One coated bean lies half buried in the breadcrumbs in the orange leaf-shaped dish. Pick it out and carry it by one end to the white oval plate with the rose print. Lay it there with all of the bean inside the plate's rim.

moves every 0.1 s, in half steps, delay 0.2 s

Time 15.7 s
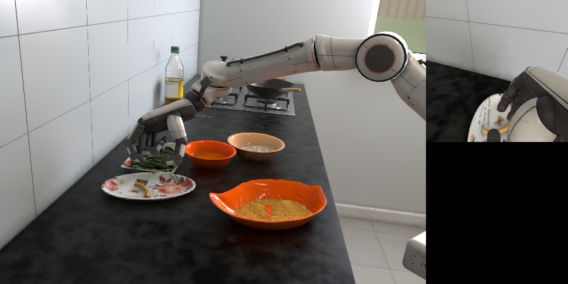C520 R470606490494583444401500511021t524537654i524596657m509561606r486557593l469555584e597530480

R531468553484498501500
R527478544490500502500
R518488527494500501500
R508494511
hold
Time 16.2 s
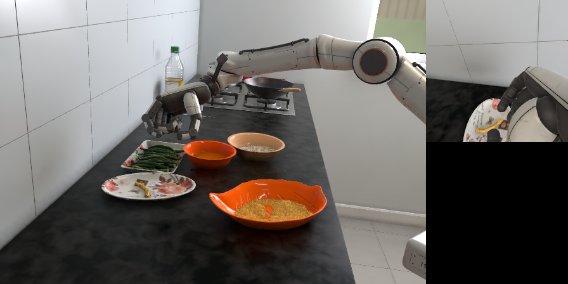C520 R478595504492571430401499511021t524537654i524596657m509561606r486557593l469555584e600533490

hold
hold
hold
hold
hold
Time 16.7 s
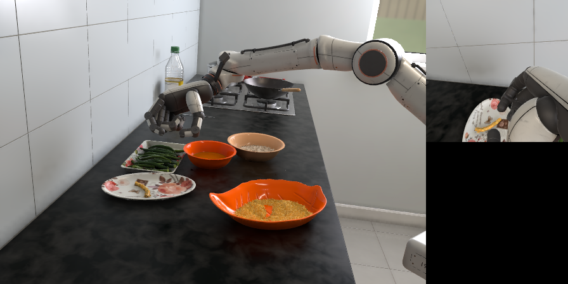C520 R479594506492570429401500511021t524537654i524596657m509561606r486557593l469555584e600534491

hold
hold
hold
hold
hold
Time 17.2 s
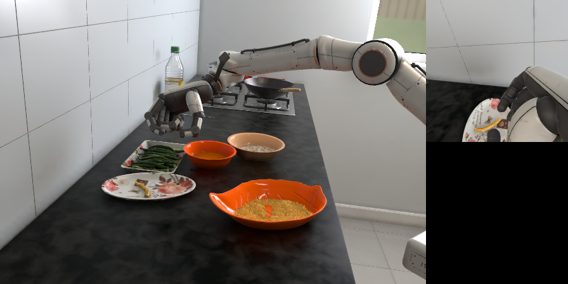C520 R479594506492570429401500511021t524537654i524596657m509561606r486557593l469555584e600534491

done
